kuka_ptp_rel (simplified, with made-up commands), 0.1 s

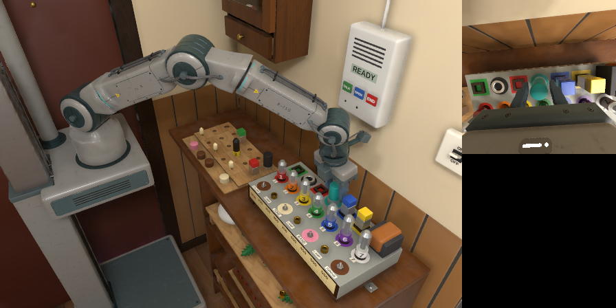R joints 48 59 9 61 2 52 -46, 585 -463 112, 21 1 -98, 1 -100 0, 43. Torso joints 581. Base. Camera 39 -954 776, 34 71 -61, 88 -46 -5

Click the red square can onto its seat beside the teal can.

PTP_REL {A1 -0.06, A2 -1.41, A3 0.02, A4 0.12, A5 0.06, A6 1.27, A7 0.25}
